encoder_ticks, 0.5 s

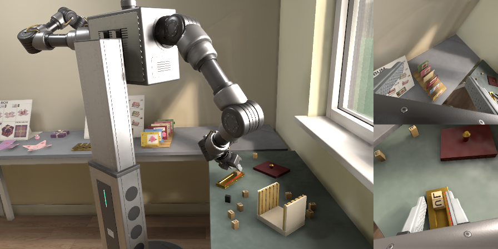R joints -9 48 -70 105 47 -34 -138, 305 -324 809, 70 0 -71, 0 -100 0, 36. L joints 92 124 -56 129 -62 30 -74, 297 534 1374, 74 -29 -60, -24 -96 16, 110. Torso joints 922. Base. Camera -685 -957 1370, 70 65 -28, 67 -74 -5
1943,2593,1250,3243,2587,1660,479,36,3097,3463,1416,3518,1342,2392,1207,110,922,0,0,2048

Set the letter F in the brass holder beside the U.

2193,2641,1315,3249,2014,1534,776,36,3097,3464,1415,3517,1342,2393,1206,110,921,0,0,2048
